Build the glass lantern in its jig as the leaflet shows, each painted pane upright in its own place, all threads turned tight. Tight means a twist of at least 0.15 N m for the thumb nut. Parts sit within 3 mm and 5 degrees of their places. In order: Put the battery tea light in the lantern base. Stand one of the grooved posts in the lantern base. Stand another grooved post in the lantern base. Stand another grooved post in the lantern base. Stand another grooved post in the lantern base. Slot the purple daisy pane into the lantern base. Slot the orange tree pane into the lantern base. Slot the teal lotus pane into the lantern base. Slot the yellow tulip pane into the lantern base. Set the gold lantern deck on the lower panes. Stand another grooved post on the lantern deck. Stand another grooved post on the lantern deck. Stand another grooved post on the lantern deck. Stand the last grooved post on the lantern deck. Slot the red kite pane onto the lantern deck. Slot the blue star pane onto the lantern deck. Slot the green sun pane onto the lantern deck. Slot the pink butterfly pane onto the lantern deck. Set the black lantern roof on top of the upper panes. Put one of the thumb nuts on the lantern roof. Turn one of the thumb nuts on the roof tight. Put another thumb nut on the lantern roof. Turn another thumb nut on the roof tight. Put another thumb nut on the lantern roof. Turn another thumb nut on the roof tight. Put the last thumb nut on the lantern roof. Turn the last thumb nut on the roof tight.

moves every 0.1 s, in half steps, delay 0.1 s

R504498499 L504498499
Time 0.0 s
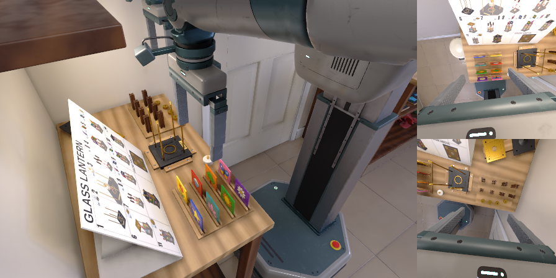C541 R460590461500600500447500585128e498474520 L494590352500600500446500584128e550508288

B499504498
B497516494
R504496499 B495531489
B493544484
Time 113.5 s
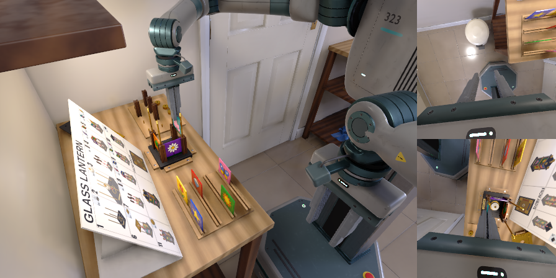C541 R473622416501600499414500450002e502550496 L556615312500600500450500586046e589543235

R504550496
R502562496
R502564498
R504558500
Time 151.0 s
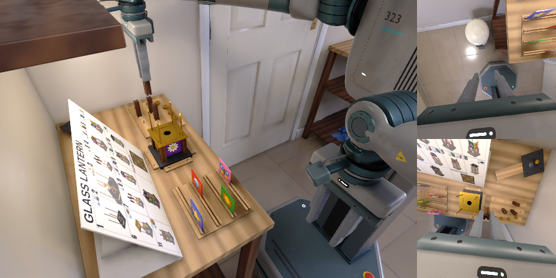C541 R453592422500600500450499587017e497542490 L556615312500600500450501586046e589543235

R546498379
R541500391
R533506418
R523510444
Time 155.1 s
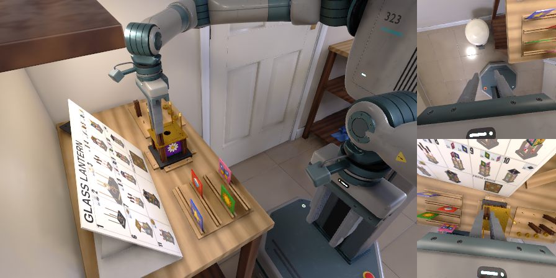C541 R462619397499600499449501586017e492555477 L556615312500600500450500586046e589543235

R502500500500500500519
hold
hold
hold
R504496500
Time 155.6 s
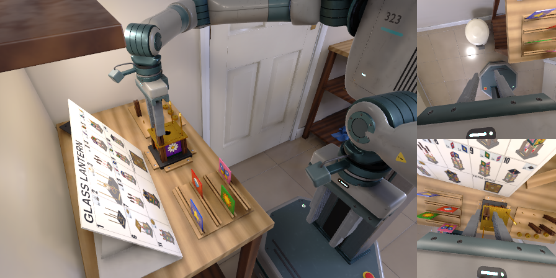C541 R462620397499600499449501586036e492556477 L556615312500600500450500586046e589543235

hold
hold
hold
R502474498e496484498
R502448502
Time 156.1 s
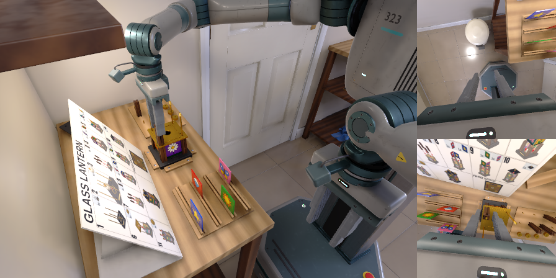C541 R462619397499600498449501586036e492555478 L556615312500600500450500586046e589543235

R496426522
R490422549
R481442585
R474468614
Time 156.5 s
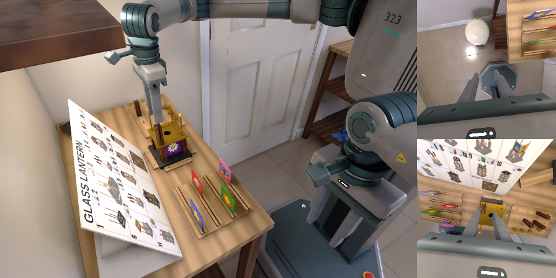C541 R460607404499600498449501586036e494549483 L556615312500600500450500586046e589543235

R469490630
R467500636
R467514636502502500500
R467528632e547492566
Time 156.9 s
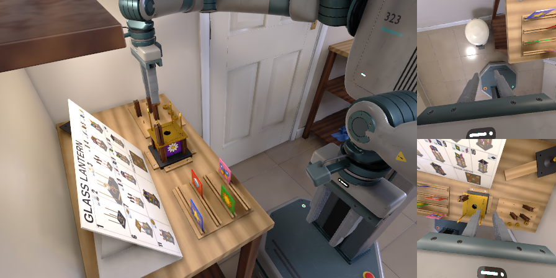C541 R455607423500600498449501586036e500548494 L556615312500600500450500586046e589543235

R469546628
R472558622502500500500
R474566616
R475568606502500500500
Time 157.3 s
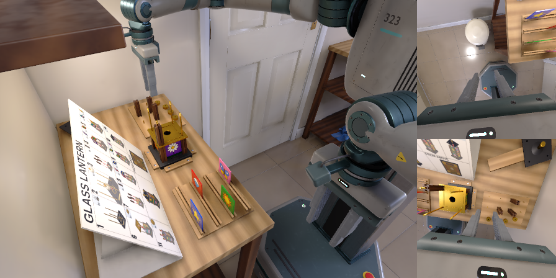C541 R449616447500600499449501586036e510548507 L556615312500600500450500586046e589543234

R481568581
R487564555
R496560530
R499552514
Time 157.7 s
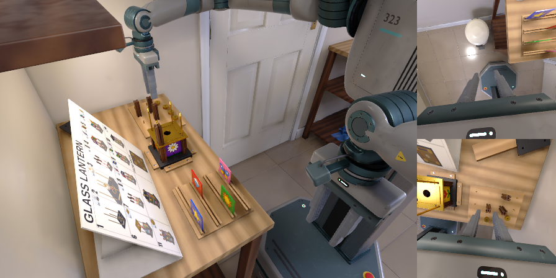C541 R446628458500600499449501586036e513550510 L556615312500600500450500586046e589543234

R502534504
hold
hold
hold
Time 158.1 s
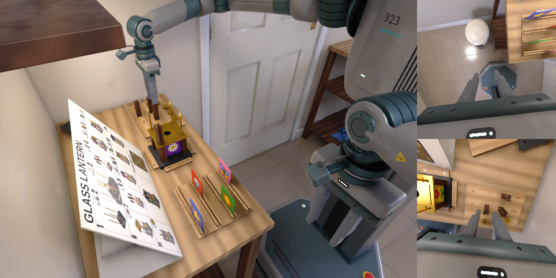C541 R446632459500600499449500586036e513552510 L556615312500600500450501586046e589543234

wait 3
R502516498
R502534498502500500500
R504546498
R504544500
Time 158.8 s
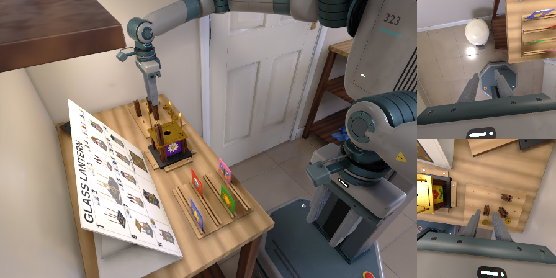C541 R446636459500600500450500586036e513553509 L556615312500600500450500586046e589543234

R502530500
hold
hold
hold
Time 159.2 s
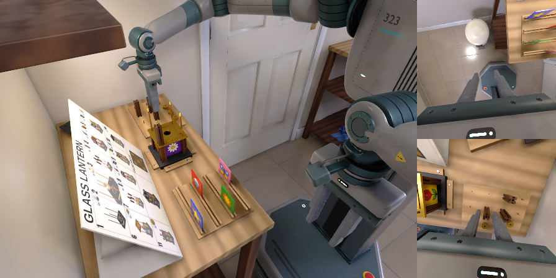C541 R446641459500600500449500586036e513555508 L556615312500600500450501586046e589543234

R502496498500500500474
hold
hold
hold
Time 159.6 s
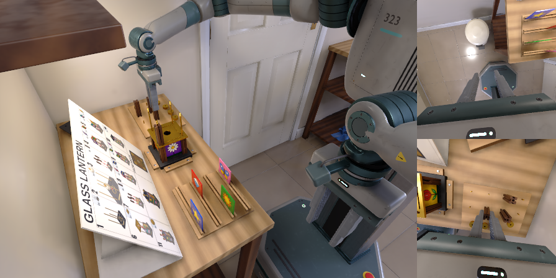C541 R446641459500600500449500586017e513555508 L556615312500600500450501586046e589543234

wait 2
R502472500
R502444500e502478504
R504408498
R507384493
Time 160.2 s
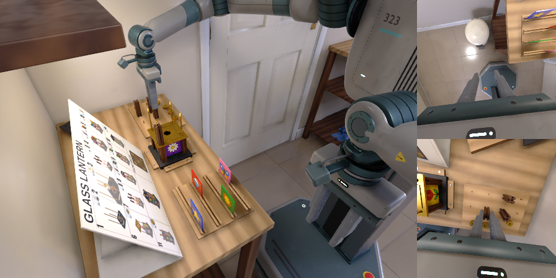C541 R446636459500600500450500586017e513552509 L556615312500600500450501586046e589543234

R516372477
R527372460
R541382439
R553394422
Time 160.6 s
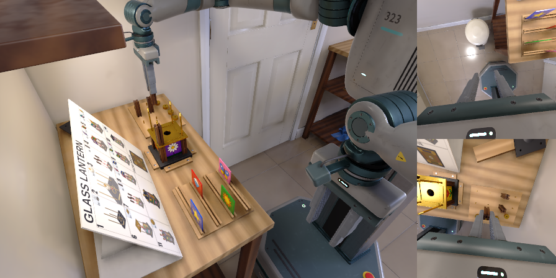C541 R448616454500600500450500586017e513547510 L556615312500600500450501586046e589543234

R558402410
R562406407e467480465
R564416401e461480457
R569428395e460482455
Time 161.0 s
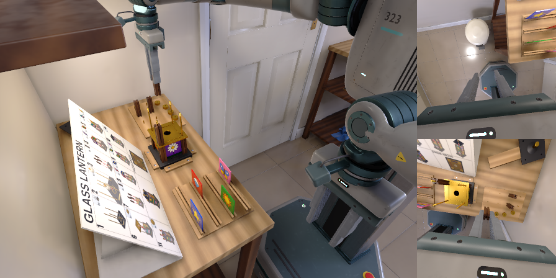C541 R457599440499600500450499586017e509543505 L556615312500600500450501586046e589543235

R574450388
R576472384
R574488384
R569498391
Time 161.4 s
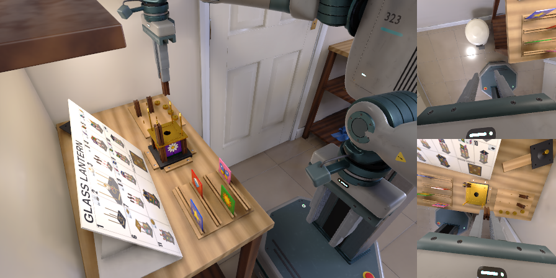C541 R467592424499600501450499586017e503542499 L556615312500600500450501586046e589543235

R555504414
R539510441
R525516468
R513520485
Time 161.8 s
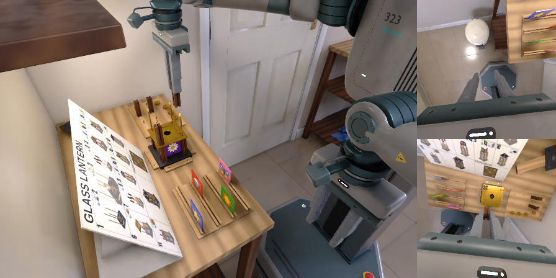C541 R477593408500600501450499586017e496544488 L556615312500600500450500586046e589543235

R506516495
hold
hold
hold
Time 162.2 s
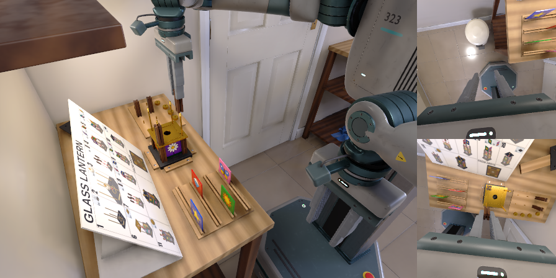C541 R478596407500600500450500586017e496545488 L556615312500600500450500586046e589543235

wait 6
R502500500
R504504502
R504510502
R504512500
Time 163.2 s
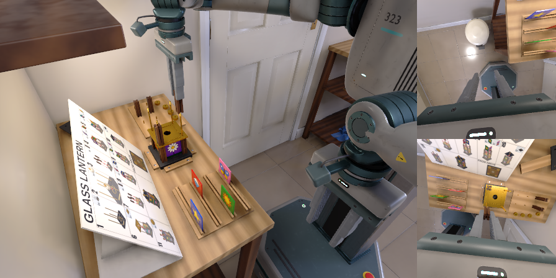C541 R478596407500600500449500586017e496545488 L556615312500600500450500586046e589543235

R502510500
R502504498500498502500
hold
hold
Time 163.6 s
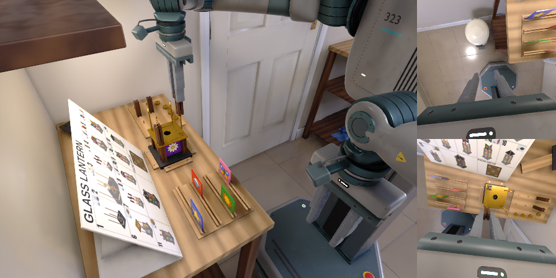C541 R478598407500600500449499586017e497546488 L556615312500600500450500586046e589543235

R502498500500500500500
hold
R502502500
R504522500
R504546500500500498500
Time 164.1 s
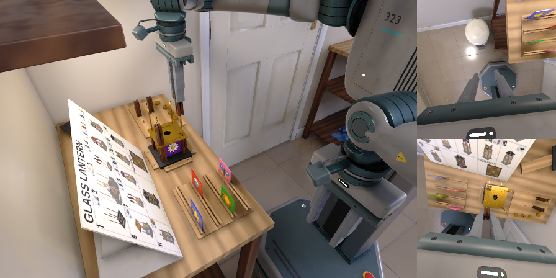C541 R478598407500600500449500586017e497546488 L556615312500600500450500586046e589543235

R504574500e504526502
R502590500498500498500
R502586500
R504570500498500500500
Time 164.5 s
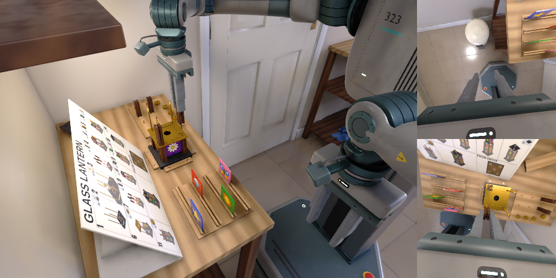C541 R478611407501600500449500586017e498551489 L556615312500600500450500586046e589543235

R504548500
R504532500
R502516498
R502506498
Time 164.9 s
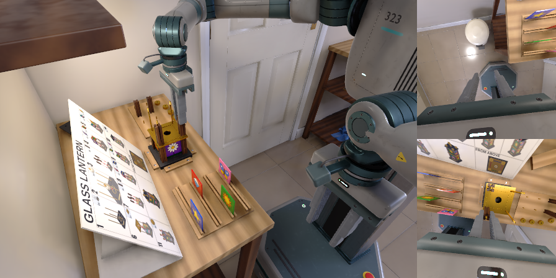C541 R478619407501600500449501586017e498554489 L556615312500600500450500586046e589543235

hold
hold
R502500500500500500519
hold
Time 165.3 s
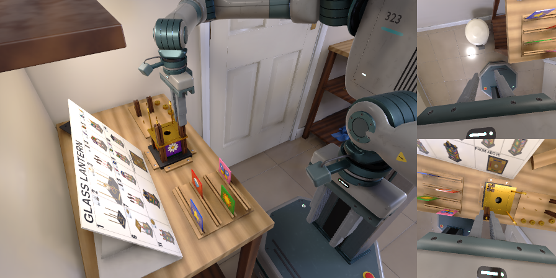C541 R478620407501600500449501586020e498554489 L556615312500600500450500586046e589543235

hold
hold
hold
hold
R502472498
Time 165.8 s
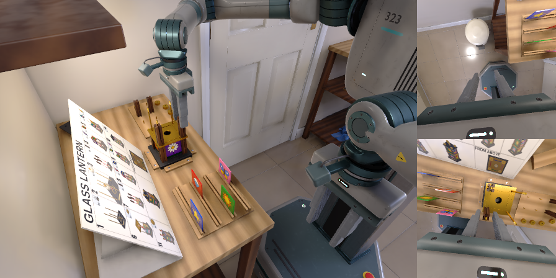C541 R478620407501600500449501586036e498554489 L556615312500600500450500586046e589543235

R500448502
R487424517
R471420536
R447440564
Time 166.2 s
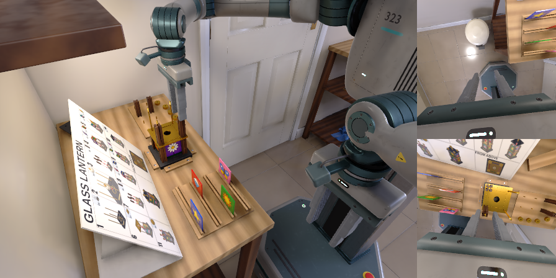C541 R476610409501600500449501586036e499550491 L556615312500600500450500586046e589543235

R427468584
R413490601
R409502607e529488543
R409512607500502502500
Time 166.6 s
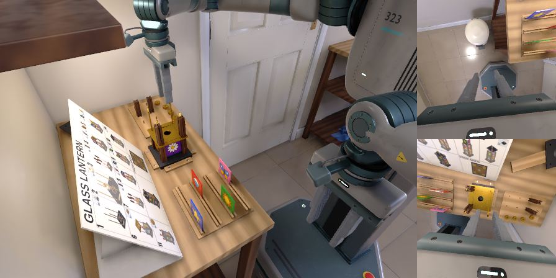C541 R464606422502600499449502586036e502548496 L556615312500600500450500586046e589543235

R409522605
R411534601
R411542601502500504500
R411548601
